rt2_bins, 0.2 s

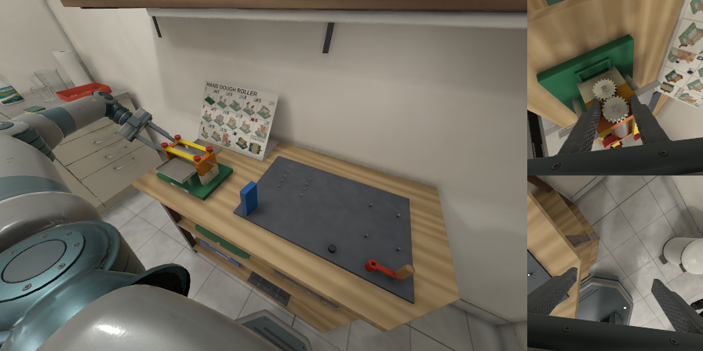R 405 -444 185, 0 0 -100, -69 -72 0, 128. L 471 683 116, 26 -71 -65, 93 0 37, 52. Base. Head 29 44. Camera 125 41 546, 63 35 -70, 49 -87 0

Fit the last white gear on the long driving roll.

0 128 128 128 128 128 128 0 127 131 132 128 128 128 152 128 128 128 128 128
